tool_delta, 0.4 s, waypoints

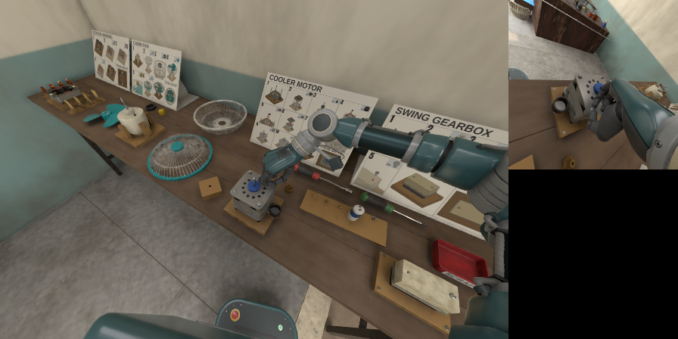R 55 445 318, -12 99 -3, -96 -13 -26, 0, tips 17 36 105, 18 57 108, 6 44 67, -9 40 59, -21 39 54. Base. Camera 560, 0 76 65, 100 0 0

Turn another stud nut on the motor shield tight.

R500498500499500580500t503512494i503487492m500500497r500500499l500501498 B500500500
